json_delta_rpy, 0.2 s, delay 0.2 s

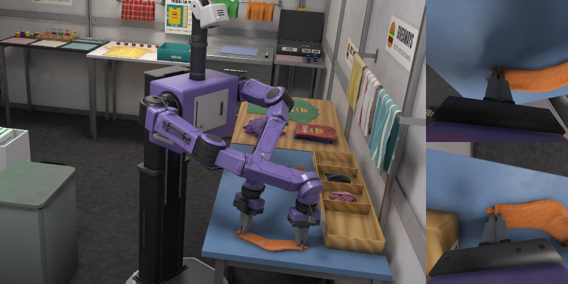R 620 -88 816, 0 0 -100, -61 -80 0, 4. L 442 -166 819, -1 -16 -99, 100 -2 0, 4. Base. Camera 1242 -1370 1709, -58 73 -37, 76 64 6

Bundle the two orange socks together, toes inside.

{"right": {"position": {"x": -3.5, "y": 2.0, "z": 15.5}, "rotation": {"roll": 0.1, "pitch": 0.0, "yaw": -0.5}, "grip": 0.06}, "left": {"position": {"x": -6.2, "y": 12.8, "z": 11.9}, "rotation": {"roll": 1.3, "pitch": 0.0, "yaw": -3.6}, "grip": 0.06}}
